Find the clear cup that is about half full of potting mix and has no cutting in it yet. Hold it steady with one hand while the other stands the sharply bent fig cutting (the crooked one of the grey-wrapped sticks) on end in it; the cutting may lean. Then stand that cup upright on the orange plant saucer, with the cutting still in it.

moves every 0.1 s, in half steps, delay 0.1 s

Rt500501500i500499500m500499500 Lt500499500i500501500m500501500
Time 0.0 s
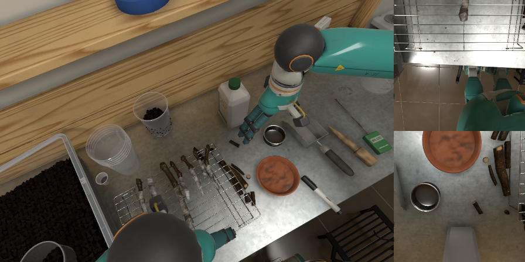C560 R533622319500600500410500457126t500425646i512574647m488574647e606578307 L486607249500600501590499543126t500575645i512426647m488426647e439580199

R495500495499500502500t500509500i500491500m500491500 L497504513505500503500t500496501i500503501m500503501
R485500490497498505500t500512500i500488500m500488500 L492508533514500507500t500485505i500511504m500511504e496508516
R477502483497498505500t500511499i500489499m500489499 L486514556522500511500t500496501i500503501m500503501e491518527
R470502481496498507500t500508499i500490499m500490499 L480518572528500513500t500487503i500510503m500510503e491518527
R467504478496498509500t500506500i500489500m500489500 L480520580533500516500t500505497i500497498m500497498
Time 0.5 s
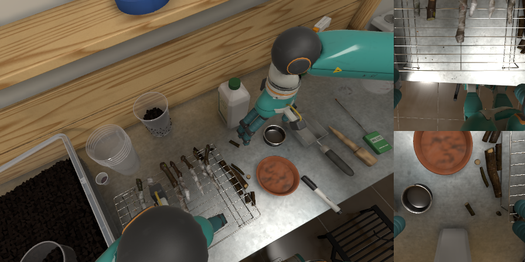C560 R529622316497600498410496456106t500438646i512560647m488560647e605578307 L483609258494599513590500543116t500566648i512432649m488432649e438581202

R469504477496498509500t500506500i500488500m500488500 L481520582533500516500t500497500i500503500m500503500
R470508479496498509500t500506500i500488500m500488500 L481522582533500516500t500508497i500494497m500494497
R470508481496498509500t500507500i500488500m500488500 L479522582535500515500i500496498m500496498
R472510481496498507500t500508500i500488500m500488500 L479524582535500515500i500496498m500496498e497510511
R472512481496498507500t500509500i500488500m500488500 L479524582533500516500e497510513
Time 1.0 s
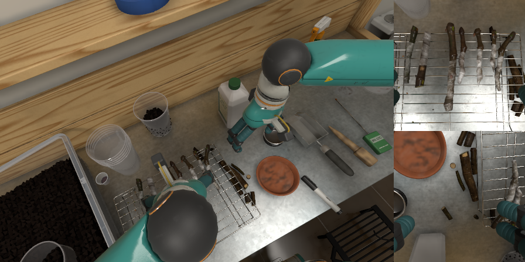C560 R521624310489599494412487454078t500447646i512543647m488543647e601579308 L477615281480589542590500543122t500570646i512431647m488431647e437585207

R474512482496498507500t500509500i500490500m500490500 L479524584535498515500e497514519
R477512483t500509500i500495500m500495500 L476528587535498515500e496518524
R477514483497500505500t500509500i500497500m500497500 L474532586531500516500
R477516483498498507500t500507500i500499500m500499500 L472536580528500513500
R479516485498498507500t500508499i500492499m500492499 L473540576526500512500
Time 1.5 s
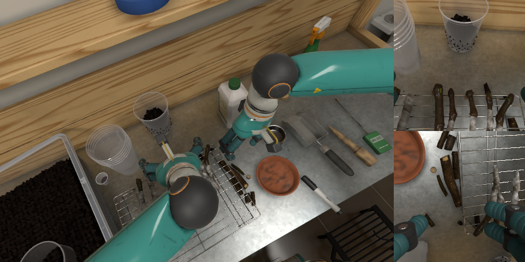C560 R514628305483598491413481454054t500461646i512532647m488532647e598580308 L470622304468569565590500544124t500571646i512430646m488430646e436589214

R480516487497500505500t500503500i500499500m500499500 L472542572522500511500
R480516489497500503500t500506499i500496499m500496499 L473542568519500509500
R482516488497498505500t500502500i500502500m500502500 L472544564517500508500e499524527
R485514490 L475538554514500505500
R487516489499500502500 L480532543509500504500
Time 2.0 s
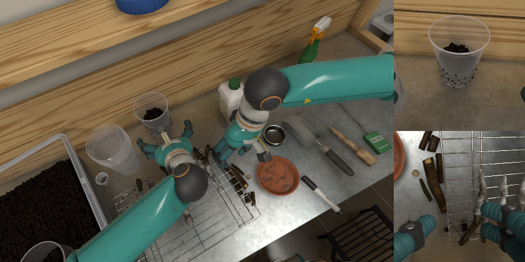C560 R508632301479597488415476453044t500468645i512529646m488529646e596582309 L463633323463554576590500544124t500571646i512430646m488430646e435597222

R485518490499500502500 L486520526507500502500
R485518490499498502500 L492508510
R485516490499498504500
R487516489499500504500
R485516490499500502500
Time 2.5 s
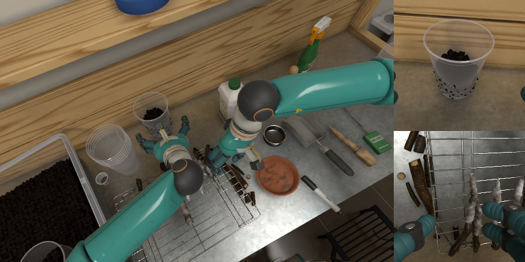C560 R504637298477596487416473453045t500468645i512530646m488530646e593584310 L460636328462550578590500544124t500571646i512430646m488430646e435600225

R485518490499500502500
R487516491499500502500
R490512494499500502500
R493506496
hold
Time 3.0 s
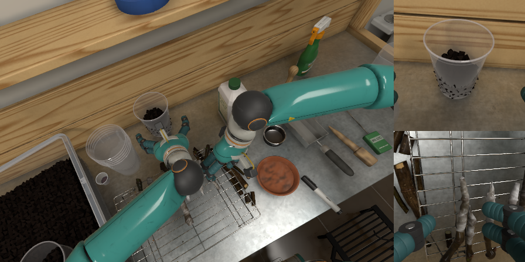C560 R501640296475596486416471453045t500468645i512530646m488530646e591586310 L460636328462550578590500544124t500571646i512430646m488430646e435600225

R500500500
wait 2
R499506496500498500500t500508500i500492500m500492500 L496506507
R495512491t500503500i500498500m500498500 L489514522
R492520486500498500500t500513497i500490498m500490498 L481522538
R491526482t500504500i500496500m500496500 L474528550
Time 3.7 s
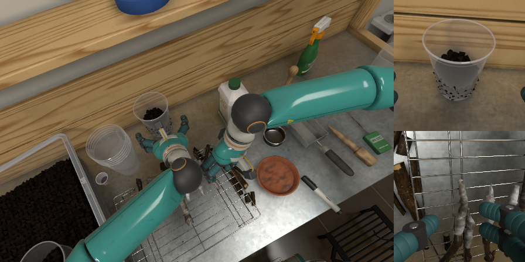C560 R500642295475596486417471452037t500472645i512526646m488526646e590586311 L459638330462550578590500544124t500571646i512430646m488430646e435601226

R493528483500498500500t500503501 L473530553
R495526489t500501501i500498501m500498501 L474530550
R496524493t500508498i500494499m500494499 L476528548e512512528
R498522494t500520492i500485495m500485495 L479526543
R499518496t500503500i500497500m500497500 L483520538
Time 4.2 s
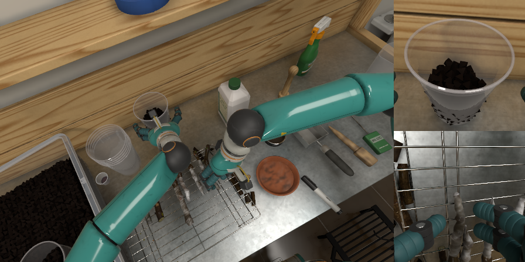C560 R499649291475596485418471451024t500479645i512520646m488520646e587588311 L452646343462550577590500544124t500571646i512430646m488430646e437606234

R499518498t500493503i500504502m500504502 L484522533
R500514500 L486514526
R500512500t500494502 L491512519
L495506512
Rt500498501
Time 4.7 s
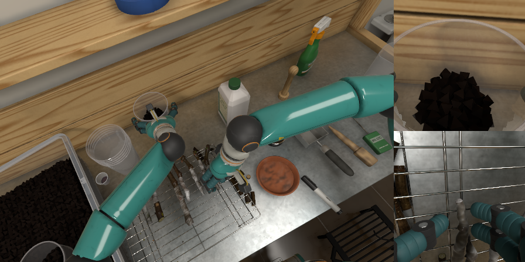C560 R498653291475596485418471451022t500480645i512519646m488519646e587590312 L448651352462550578590500544124t500571646i512430646m488430646e439609239

L500500500
hold
Rt500500501i500499500m500499500 Lt500499500i500501500m500501500
Rt500505500i500495500m500495500 Lt500494500i500505500m500505500
Rt500506500 Li500505500m500505500
Rt500506499i500495500m500495500 Li500505500m500505500
Rt500501499i500495500m500495500 Lt500498500i500505500m500505500
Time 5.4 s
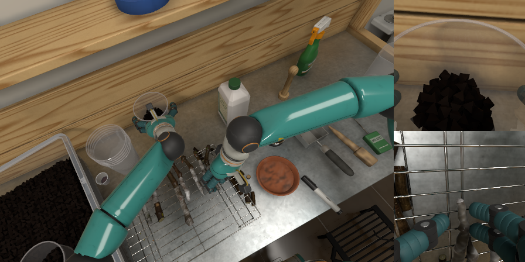C560 R499653291475596485418471451017t500482646i512516647m488516647e587590312 L448651352462550578590500544115t500566646i512434647m488434647e440610239

Ri500495500m500495500 Li500505500m500505500
Rt500499500i500495500m500495500 Lt500498500i500505500m500505500
Ri500495500m500495500 Lt500497500i500505500m500505500
Ri500495500m500495500 Lt500497500i500505500m500505500
Ri500494500m500495500 Lt500497500i500500501m500505500
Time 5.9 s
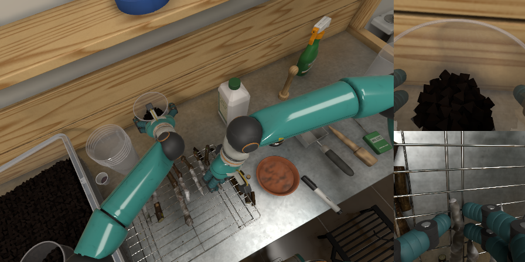C560 R498653291475596485418471451010t500483646i512510647m488510647e587590312 L448651352462550578590500544104t500563646i512441646m488441647e440610239

Rt500503499i500498499m500498499 Lt500497499i500499500m500505500
Rt500507498i500496498m500496498 Lt500496499m500505500
Rt500508497i500495497m500496497 Lt500496500m500500501
Rt500509497i500494497m500494497 Lt500498500i500502500m500503500
Ri500493497m500493497 Lt500494502i500505501m500507501
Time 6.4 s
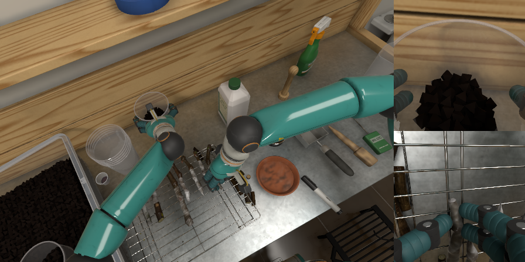C560 R498653291475596485418471451006t500484645i512507646m488507646e587590312 L448651352462550578590500544098t500559645i512441647m488445646e440610239

Rt500509496 Lt500490501i500508501m500511500
Rt500510496i500492497m500492497 Lt500489501i500508501
Lt500488501i500508501m500512501
Li500508501
Lm500512500
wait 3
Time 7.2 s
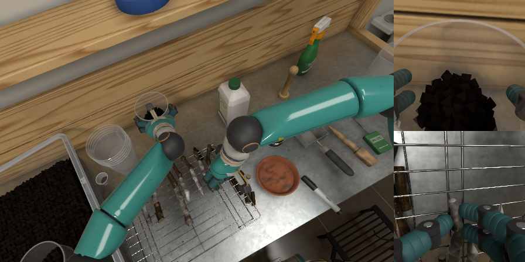C560 R498653291475596485418471451005t500485645i512507646m488507646e587590312 L448651352462550578590500544092t500556646i512446647m488448647e440610239

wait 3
R501494502
R502482501498500501500
R508460508490504503500
R518444514484508500500t500507498i500495498m500495498
R526436520477512500500
R533432522473514501500i500496498 L500498500
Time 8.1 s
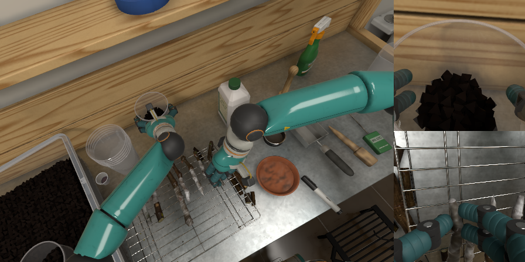C560 R501645292474594480416467456005t500485645i512507646m488507646e590589312 L448651352462550578590500544092t500556646i512446647m488448647e440610239

R541432528471516502500 L500490500
R549432534469516500500 L501478498
R554432537467516501500 L504458493500502500500
R554434539467516501500t500508496i500495498m500494497 L507442486500504500500
R554436539469516500500t500509496i500494498m500493497 L509432479500506500500
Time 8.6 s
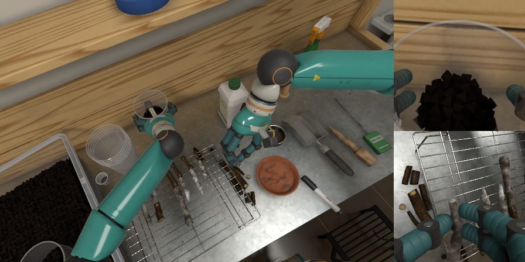C560 R512626300469585459412458479005t500485645i512507646m488507646e604590315 L448646351462550578590500544092t500556646i512446647m488448647e439608238

R556436539469516500500t500508497m500494498 L512428476500508500500
R556436537469516500500t500509497 L519432470500510500500e495464468
R556438537469516500500t500508497i500495498e535502499 L530436465500514500500e496464464
R554436537469516502500t500509496i500494498m500493497e531502498 L542448457500520500500
R554434539468516503500i500495498m500494497e527504499 L555460450500526500500
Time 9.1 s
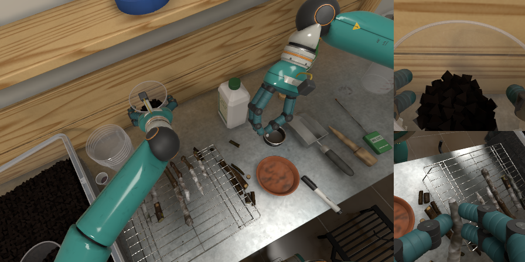C560 R527608311460570441411455506005t500485645i512507646m488507646e615592316 L453628344469550581593500536092t500556646i512446647m488448647e438599230

R554440537467516501500t500508497m500494498e522504498 L565478443498532501500
R548444533469516500500t500509497i500494498 L572482443500534500500
R535452522469516500500t500508497i500495498e520500497 L574488443499534498500
R520464511469516500500t500507497i500496498e520486490 L576488444499536498500
R509476504467516501500e524474481 L573492447500534500500
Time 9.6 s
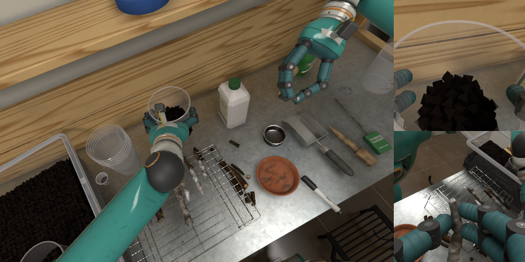C560 R540591319449550430414460533005t500485645i512507646m488507647e622592315 L472621330493550586600500508092t500556646i512446647m488448647e434596217

R504480499468516503500e525472479 L573494449500532500500
R501482498469516502500e525472477 L575496455500532500500
R499484496469516500500e523474477 L574500459498530501500
R496486495467518501500e523474477 L573506464498526499500
R494486493469518502500e522474475 L570508469499524498500
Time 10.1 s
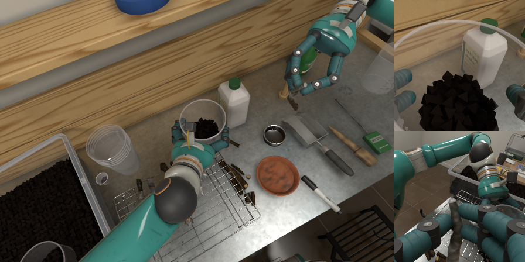C560 R541585319438528426421474556005t500485645i512507646m488507647e628585310 L493620317519550584597501477092t500556646i512446647m488448647e432595211

R494488491469516502500e520476476 L569512471500522500500
R494488491469516502500e519478478 L570514475500522500500
R494492493473514501500e517482479 L568514477500522500500
R495494495479510499500e512486484 L567516480500520500500
R497496497490506501500 L567516480500518500500
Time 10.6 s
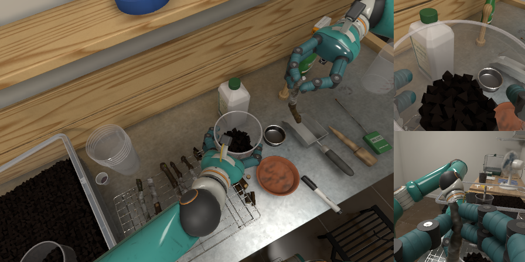C560 R539581318427507432432491572005t500485645i512507646m488507647e633579303 L513623309537550578590500457092t500556646i512446647m488448647e434595215

L567516480499518498500
L567518480499520498500
L565516480500518500500
L557514482500516500500
L542510488500512500500e515496525
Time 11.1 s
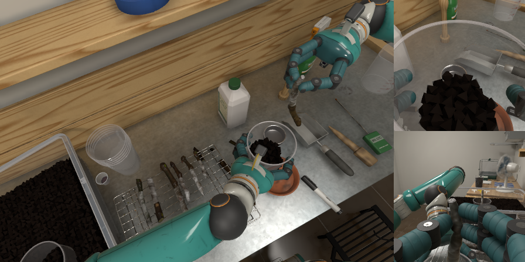C560 R538581317425503434434495575005t500485645i512507646m488507647e635578303 L532628304550550571582500442092t500556646i512446647m488448647e437595226

L523506494
L507502496500502500500
hold
L498498501
hold
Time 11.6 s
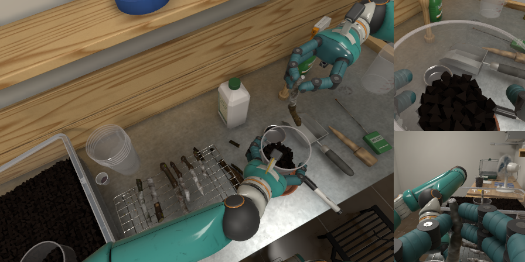C560 R538581317425503434434494575005t500485645i512507646m488507647e635578303 L538629302554550568578500438092t500556646i512446647m488448647e439594229

hold
R489508484499500498500
R479520468499500496500e508504498
R475534461t500508497i500497499e516516504
R475550463499502498500e518528514
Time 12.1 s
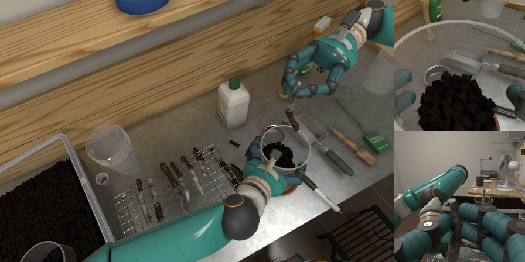C560 R536583314425504433433496574005t500485645i512507646m488507647e635578302 L538629302554550568578500438092t500556646i512446647m488448647e439595229

R482562474499500498500e515534519
R489570484t500509496i500495499m500493497e512540522
R492570492t500510496i500495498
R493568496i500494498
R491556498
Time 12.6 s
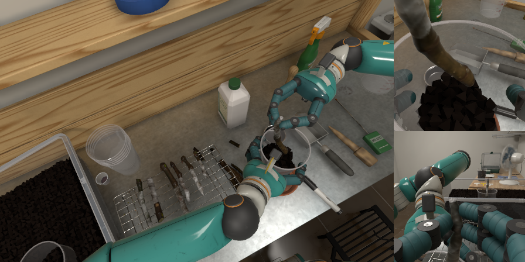C560 R532600307425505434434497575005t500485645i512507647m488507647e639587307 L538629302554550568578500438092t500556646i512446647m488448647e439595229

R488546501
R487536506
R491528505
R494520502t500508497i500495498m500494497
R498512501m500495498
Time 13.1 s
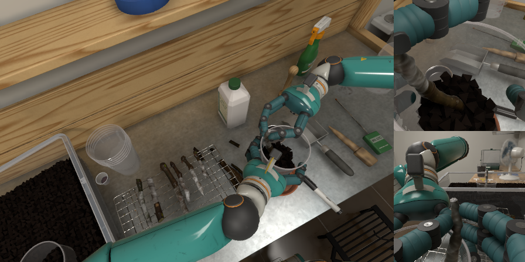C560 R529612308425505434434497575005t500485645i512508647m488506646e636591311 L538629302554550568578500438092t500556646i512446647m488448647e439595229

R500506500
hold
R500502500
hold
Rt500506497i500495498m500496498
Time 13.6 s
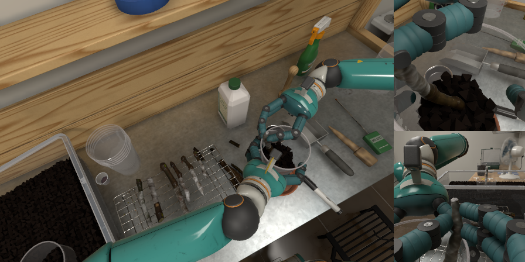C560 R528613308425505434434497575005t500485645i512508647m488506646e635591311 L538629302554550568578500438092t500556646i512446647m488448647e439595229

Rt500503499i500498499m500498499
Rt500499500i500501500m500501500
Rt500498500i500502500m500502500
Rt500497500i500503500m500503500
Rt500496500i500504500m500504500
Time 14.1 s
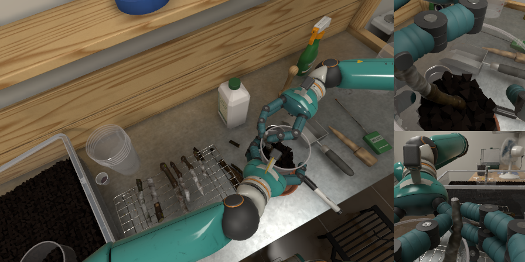C560 R528614308425505434434497575008t500483645i512510647m488508646e635591311 L538629302554550568578500438092t500556646i512446647m488448647e439595229

Rt500490500i500513499m500514500
Rt500488500i500516499m500517500
Rt500493500i500513500
hold
hold
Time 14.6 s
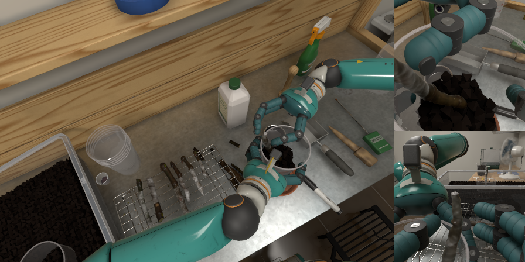C560 R528614308425505434434497575035t500472645i512524646m488523646e635591311 L538629302554550568578500438092t500556646i512446647m488448647e439595229

R506496507i500501500m500502500
R515490517
R526484526 L504508499500506500500
R532480535 L510520497500512500500
R540476539 L514532498500518500500
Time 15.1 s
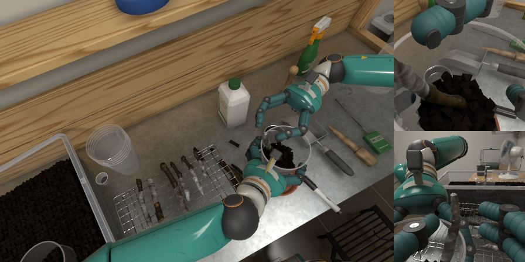C560 R532612311425505434434497575038t500472645i512527647m488527646e637591311 L538630302555550567577500436092t500556646i512446647m488448647e439595229

R544470540 L516542500500522500500e500518515
R548464541 L518544499500524500500
R550460540 L518544497499524498500
R553458542 L514540498499518498500
R550458540e500490494 L508534500500512500500
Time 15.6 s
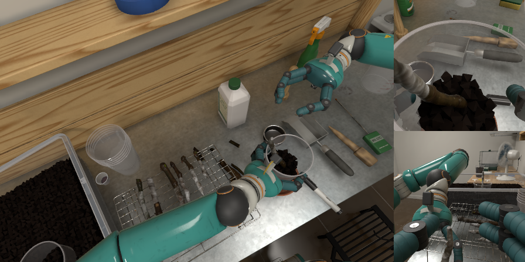C560 R544603323425505434434497575038t500472645i512527647m488527646e641592309 L543641301567550554563500422092t500556646i512446647m488448647e439601233

R544464534e494484493 L504526499
R534470526500500500500e490482494 L501520498500502500500
R521484517e491486496 L501516498
R508494506e496494499 L500512500
hold
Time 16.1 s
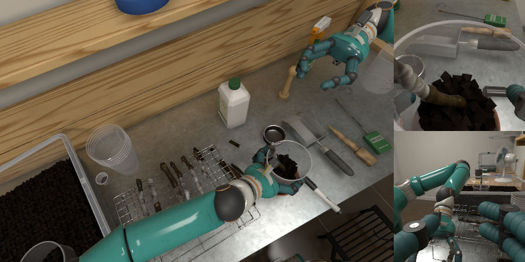C560 R555594331425505434434497575038t500472645i512527647m488527646e640588307 L544648301571550550558500419092t500556646i512446647m488448647e439605236

hold
hold
hold
L501504502t500494501i500503500m500505501
Lt500499500i500500501m500500501
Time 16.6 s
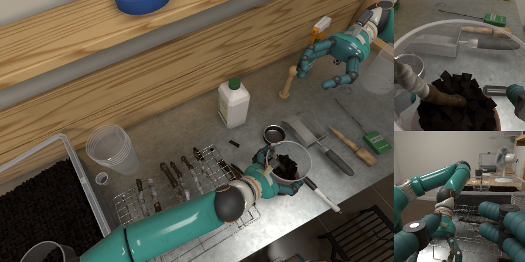C560 R555594331425505434434497575038t500472645i512527647m488527646e640588307 L544648301571550550558500419092t500556646i512446647m488448647e439605236

Lt500502500i500498500m500499500
Lt500503500i500498500m500498500
L500502500t500504500i500497500m500497500
Lt500507500i500492500m500490500
Lt500509500i500486500m500485500
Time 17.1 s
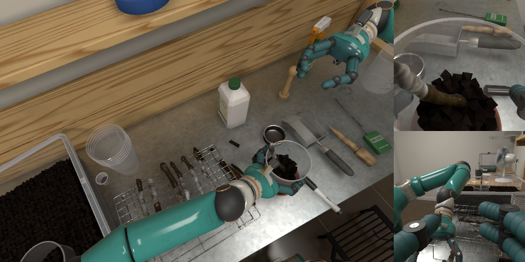C560 R555594331425505434434497575038t500472645i512527647m488527646e640588307 L544649301570550550558500419098t500560646i512443648m488445647e439606236

Lt500509499i500490499
Lt500506500i500495499
Lt500503500
hold
Li500499500
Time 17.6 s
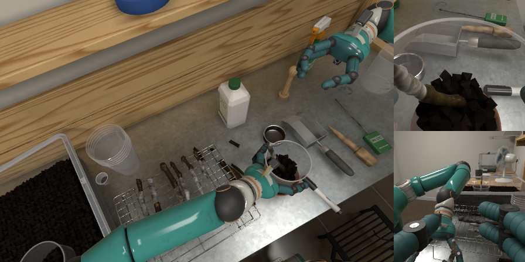C560 R555594331425505434434497575038t500472645i512527647m488527646e640588307 L544649301570550550558500419123t500571646i512431647m488430647e439606236

L493496496
L482488488
L474480480
L464474475e483468446
L459470470500502500500
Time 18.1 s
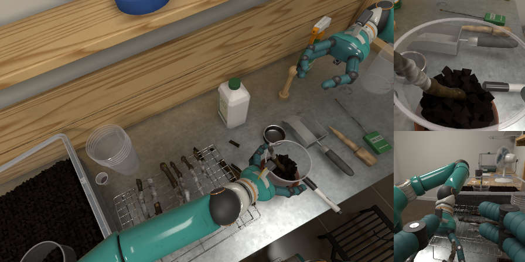C560 R555594331425505434434497575038t500472645i512527647m488527646e640588307 L541647298570550551558500419124t500571646i512430647m488430647e437603231

L456466466
L456462466
L456460466
L454454467
L452450467
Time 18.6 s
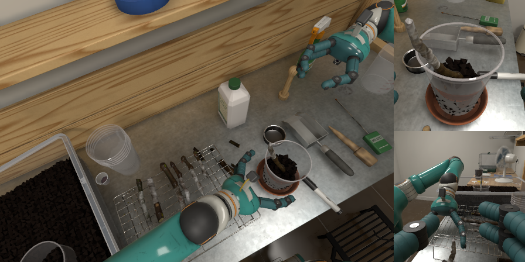C560 R555594331425505434434497575038t500472645i512527647m488527646e640588307 L529637290570550551558500419124t500571646i512430647m488430647e430600212

L456452468
L466460474
L479474483
L490488492
hold
